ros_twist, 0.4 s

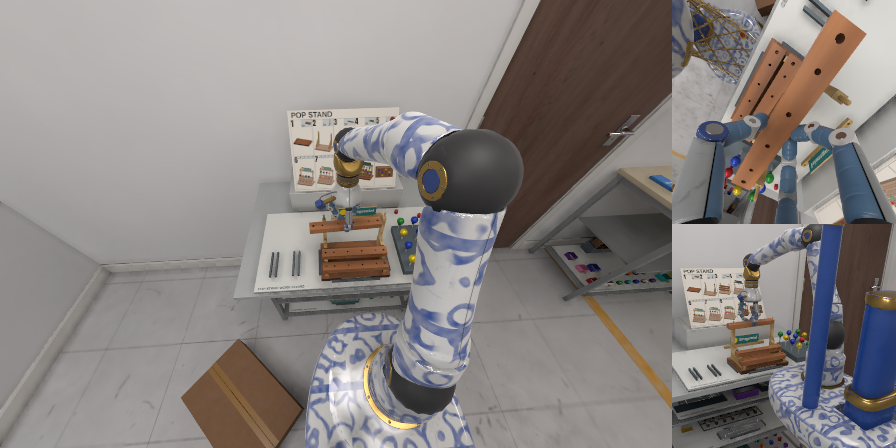R 468 85 209, -8 1 -100, 100 6 -8, 22, tips 0 -28 146, 7 13 141, -8 13 141. Base. Camera 17 146 738, 64 -4 -77, -7 -100 0

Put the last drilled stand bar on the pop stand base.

twist: {linear: {x: 0.028, y: -0.067, z: -0.157}, angular: {x: -0.01, y: 0.00, z: -0.10}}
gripper: {position: 0.007}
thumb: {thumb_x: 0.000, thumb_y: 0.000, thumb_z: 0.000}
index: {index_x: 0.000, index_y: 0.000, index_z: 0.000}
middle: {middle_x: 0.000, middle_y: 0.000, middle_z: 0.000}
cmd_vel: {linear: {x: 0.000, y: 0.000}, angular: {z: 0.000}}
